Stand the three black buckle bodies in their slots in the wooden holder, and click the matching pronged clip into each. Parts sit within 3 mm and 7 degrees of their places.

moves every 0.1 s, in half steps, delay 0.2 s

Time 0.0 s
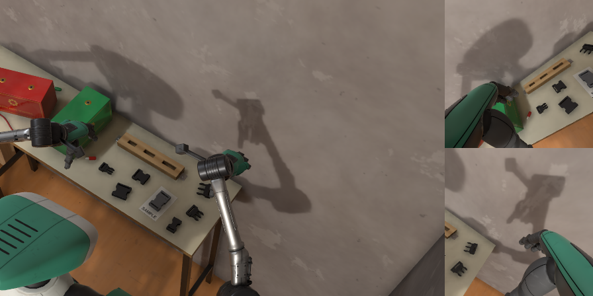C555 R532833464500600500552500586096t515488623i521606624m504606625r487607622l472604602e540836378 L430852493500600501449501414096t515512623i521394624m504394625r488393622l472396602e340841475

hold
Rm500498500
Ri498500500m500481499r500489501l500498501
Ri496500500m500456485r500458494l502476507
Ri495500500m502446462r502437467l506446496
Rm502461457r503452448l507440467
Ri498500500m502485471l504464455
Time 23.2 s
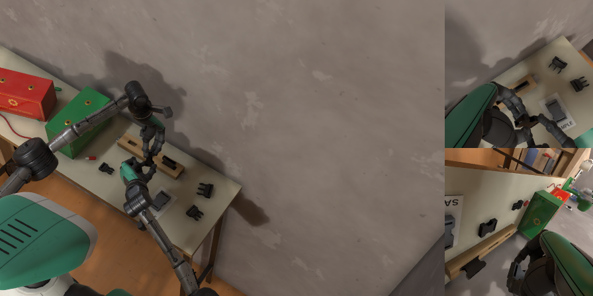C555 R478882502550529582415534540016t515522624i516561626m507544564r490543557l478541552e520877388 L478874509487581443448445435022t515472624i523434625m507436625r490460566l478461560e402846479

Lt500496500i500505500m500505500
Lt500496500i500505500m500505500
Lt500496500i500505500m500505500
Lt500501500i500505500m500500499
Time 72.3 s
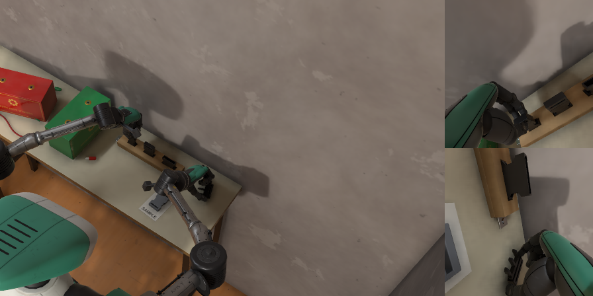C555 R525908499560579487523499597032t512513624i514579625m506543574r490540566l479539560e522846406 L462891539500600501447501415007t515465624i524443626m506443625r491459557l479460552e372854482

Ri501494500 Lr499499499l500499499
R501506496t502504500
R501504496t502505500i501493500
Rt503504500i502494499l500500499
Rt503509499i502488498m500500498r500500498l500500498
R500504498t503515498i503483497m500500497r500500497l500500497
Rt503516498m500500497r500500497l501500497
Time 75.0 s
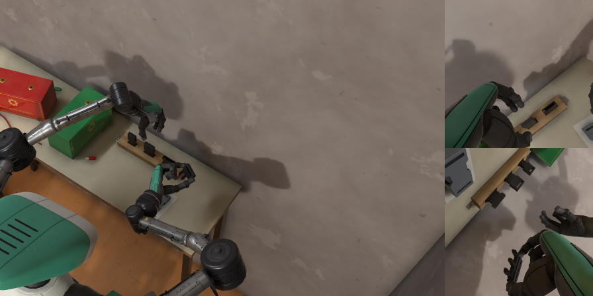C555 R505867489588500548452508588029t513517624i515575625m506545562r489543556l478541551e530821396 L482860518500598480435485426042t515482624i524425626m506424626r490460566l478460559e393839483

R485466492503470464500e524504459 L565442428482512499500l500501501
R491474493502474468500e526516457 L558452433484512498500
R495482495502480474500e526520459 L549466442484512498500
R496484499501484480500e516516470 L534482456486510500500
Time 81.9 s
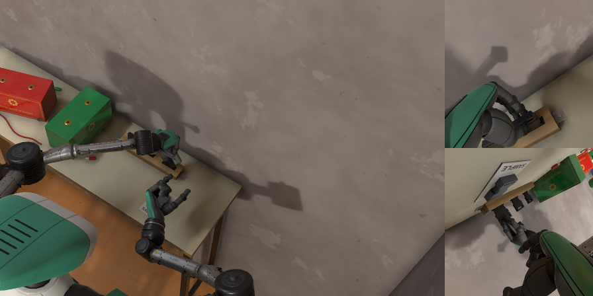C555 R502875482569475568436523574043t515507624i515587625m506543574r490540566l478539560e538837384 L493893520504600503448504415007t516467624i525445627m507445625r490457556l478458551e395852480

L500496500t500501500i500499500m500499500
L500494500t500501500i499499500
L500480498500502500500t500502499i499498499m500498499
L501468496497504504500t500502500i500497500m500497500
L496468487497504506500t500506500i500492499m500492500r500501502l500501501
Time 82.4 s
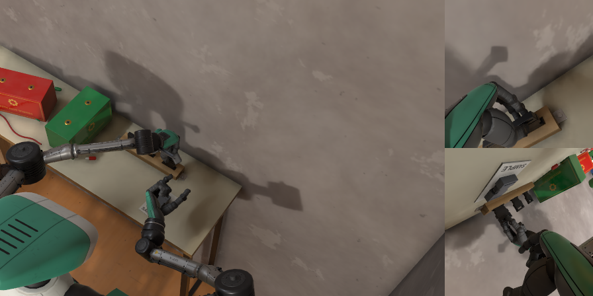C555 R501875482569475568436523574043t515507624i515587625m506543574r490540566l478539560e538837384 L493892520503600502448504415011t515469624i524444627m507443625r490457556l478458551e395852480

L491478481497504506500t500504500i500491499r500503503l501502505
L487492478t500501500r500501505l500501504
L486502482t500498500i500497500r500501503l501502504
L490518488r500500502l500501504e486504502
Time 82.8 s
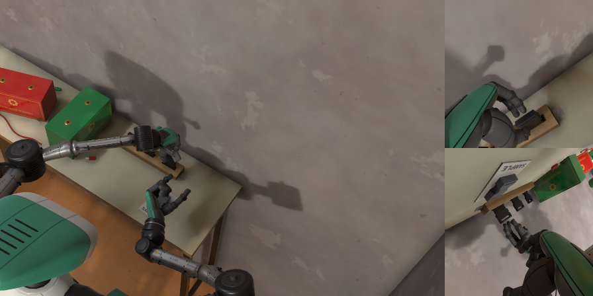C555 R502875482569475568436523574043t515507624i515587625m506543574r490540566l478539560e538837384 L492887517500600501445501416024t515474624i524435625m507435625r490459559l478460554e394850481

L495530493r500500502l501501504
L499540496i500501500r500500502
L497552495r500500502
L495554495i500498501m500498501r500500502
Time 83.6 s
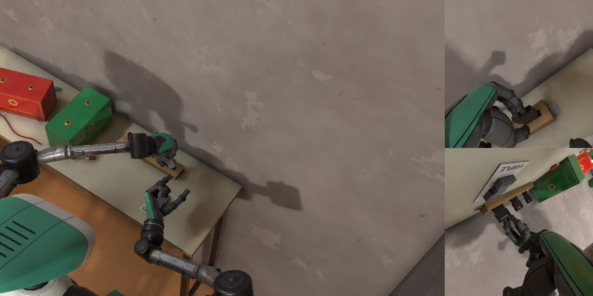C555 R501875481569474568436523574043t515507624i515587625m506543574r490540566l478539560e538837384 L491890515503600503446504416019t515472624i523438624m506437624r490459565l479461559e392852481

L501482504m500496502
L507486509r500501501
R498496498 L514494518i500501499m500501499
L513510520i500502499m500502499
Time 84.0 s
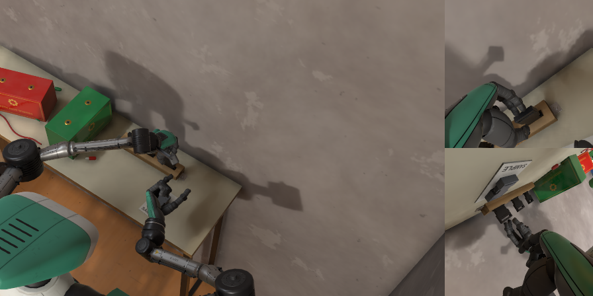C555 R502875482569475568436523574043t515507624i515587625m506543574r490540566l478539560e538837384 L491887516500600501445501416025t515472624i524432627m506432627r490460566l479461559e394850481

L510520518i500502499m500502499
L505526509
L502522502e498502500
L500514498
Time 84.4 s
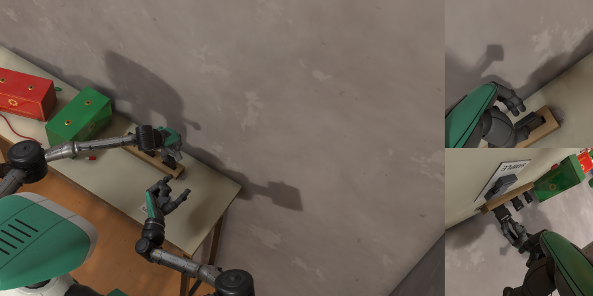C555 R502875482569475568436523574043t515507624i515587625m506543574r490540566l478539560e538837384 L494891519500600500445500416023t515472624i524434625m506434626r490460566l479461559e397851480

L500504500
hold
hold
Lt500498500i500503500m500503500
L498502500t500495500i500505500m500506500
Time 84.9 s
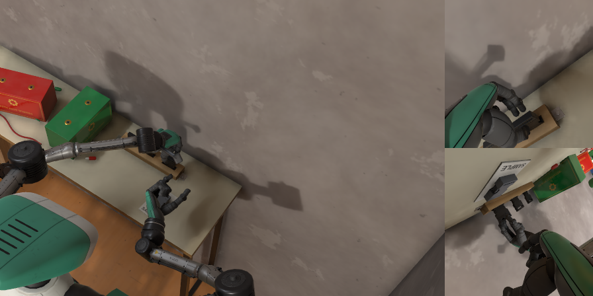C555 R501875482569475568436523574043t515507624i515587625m506543574r490540566l478539560e538837384 L494892519500600501445501416023t515472624i524434625m506434626r490460566l479461559e396851480

Li500505500
Lt500496500i500506500m500506500
Lt500496500i500506500m500506500
L500498500t499496500i500506500m500506500
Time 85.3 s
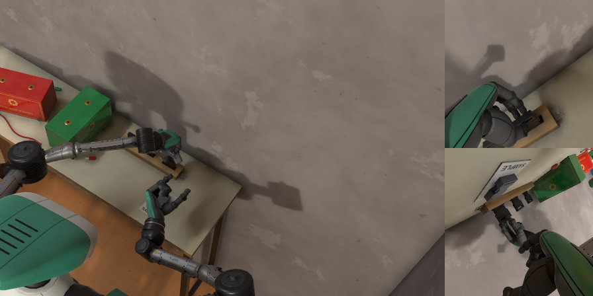C555 R501875482569475568436523574043t515507624i515587625m506543574r490540566l478539560e538837384 L493893519500600501445501416012t516467624i524440626m506441626r490460566l479461559e396851480

L500494500t500497499i499502499m500502499
L500490498t501491497i499503498m500503497r500499498l500499499
Lt502484494i498505497m499506496r500500497l500500497
Lt501483494i499507497m499507496r500500497l501500497
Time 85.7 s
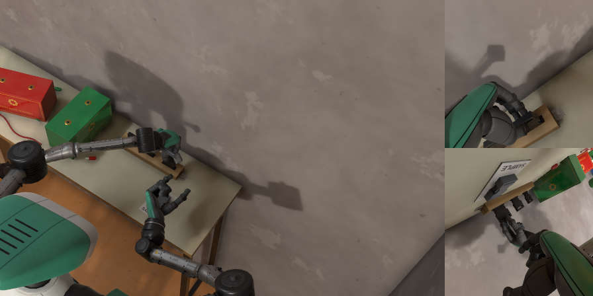C555 R501875482569475568436523574043t515507624i515587625m506543574r490540566l478539560e538837384 L493892519500600501445501416009t515467625i524443625m507443626r490460566l479461559e396851480

Lt501485495i498508498r500500497l501500497
Li499509497m500508497r500500497
Lt501489497i499506498m500506498
L500504500t500496499i500502499m500502499r500500501l500500501
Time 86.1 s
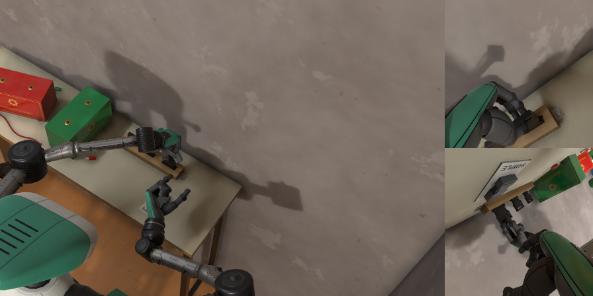C555 R501875482569475568436523574043t515507624i515587625m506543574r490540566l478539560e538837384 L494891519500600501445501416007t515465624i524443626m506443625r490460562l479461555e396850480

L500510500t500500499i500499500m499499500
L500510500t500501500i500498500m499498500
Lt500501500i500498500m500498500
L500498500t500502500i500497500m500498500
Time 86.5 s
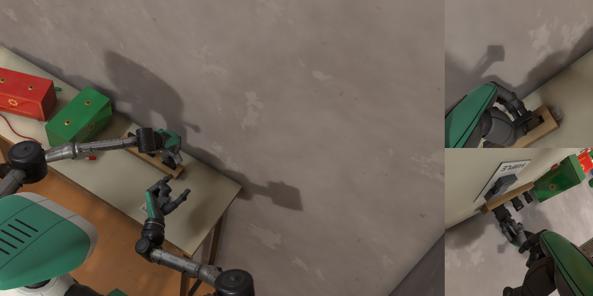C555 R501875482569475568436523574043t515507624i515587625m506543574r490540566l478539560e538837384 L494893519500600501445501416010t515467624i524442625m506442626r490460563l479461556e396851480

L498494500t500505500i500494500m500494500r500500501l500500501
L498480500t500511500i500489500m500488500r500500502l500500502
L494466497t500513500i500487500m500486500
L486446496t500509500r500500502l500500502
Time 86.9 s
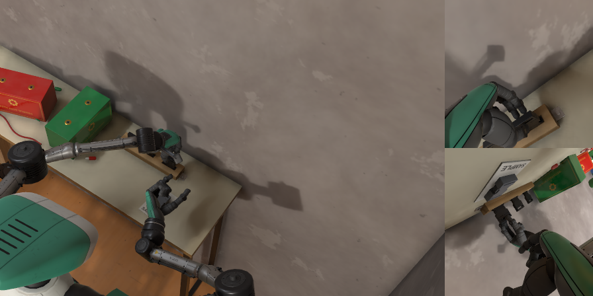C555 R501875482569475568436523574043t515507624i515587625m506543574r490540566l478539560e538837384 L493892519500600501445501416023t515473624i524435625m506435626r490460564l479461557e396851480

L473430494
L453412487
L432404482e439464518
L418402480
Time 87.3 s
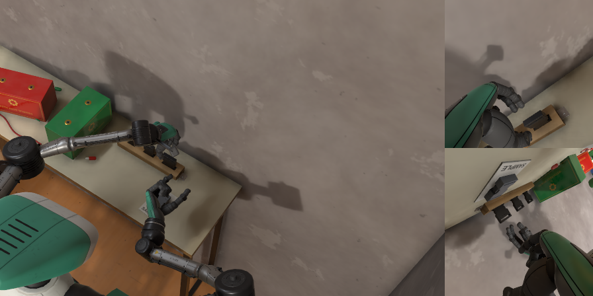C555 R502875482569475568436523574043t515507624i515587625m506543574r490540566l478539560e538837384 L488878518500600501446501416041t515482624i524425625m506425626r490460566l479461559e391847482

L412408480
L418426478
L432444482
L459468490
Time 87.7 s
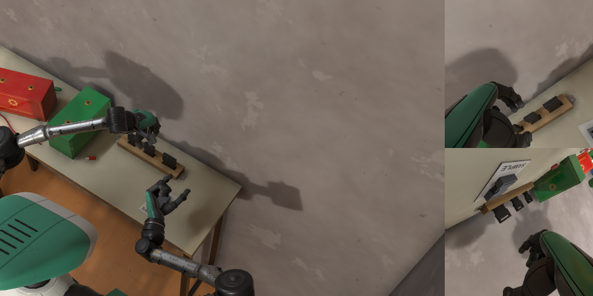C555 R501875482569475568436523574043t515507624i515587625m506543574r490540566l478539560e538837384 L471860514501600502446502416042t515482624i524425625m506425626r490460566l479461559e377840485

L484488496
hold
hold
hold
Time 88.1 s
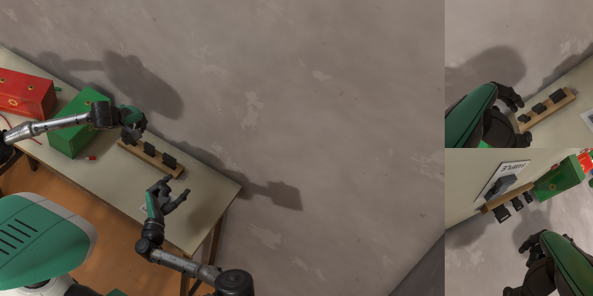C555 R501875482569475568436523574043t515507624i515587625m506543574r490540566l478539560e538837384 L466856512500600501445501416042t515482624i524425625m506425626r490460566l479461559e373839485

hold
hold
hold
hold
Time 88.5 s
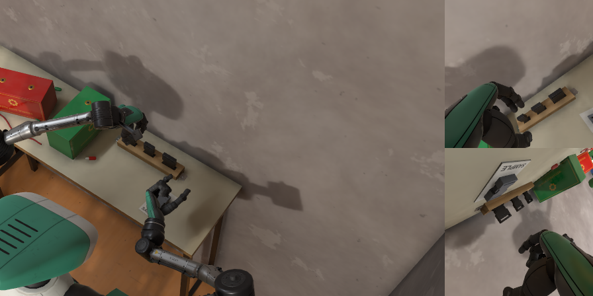C555 R501875482569475568436523574043t515507624i515587625m506543574r490540566l478539560e538837384 L466856512500600501445501416042t515482624i524425625m506425626r490460566l479461559e373839485

hold
hold
hold
hold
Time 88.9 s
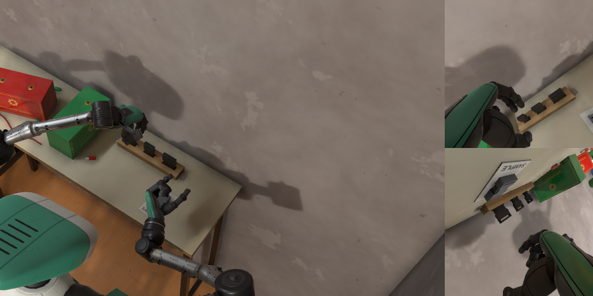C555 R501875482569475568436523574043t515507624i515587625m506543574r490540566l478539560e538837384 L466856512500600501445501416042t515482624i524425625m506425626r490460566l479461559e373839485

done
